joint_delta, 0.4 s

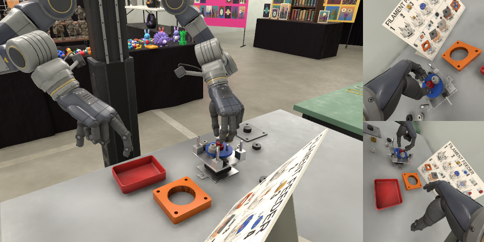R joints 77 57 -87 110 69 -68 -16, 439 -220 167, 0 0 -100, 73 68 0, 96, tips 15 -12 123, 24 106 124, 6 107 125, -10 40 66, -21 39 60. L joints 43 37 -81 106 16 -78 38, 483 93 120, 0 0 -100, -99 17 0, 23, tips 15 -28 125, 24 -66 125, 6 -65 125, -10 -41 66, -22 -39 60. Torso joints 641. Base. Camera 955 -346 472, -75 49 -44, 55 84 0

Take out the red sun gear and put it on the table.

R499500500500500500500500t500500500i499499500m500500499r500500500l500500500 L526466445500413536510495t500495500i500503500m500503500r500500500l500499499 B500500500
